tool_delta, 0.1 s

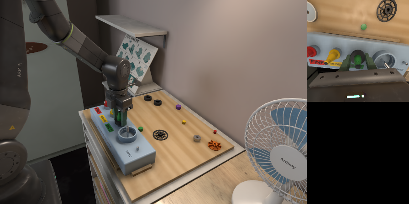R -113 483 642, 0 100 0, 70 0 -71, 43. Base. Camera 1464, 2 52 85, 100 -5 0

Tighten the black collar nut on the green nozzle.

R501500500500500561489 B500500500
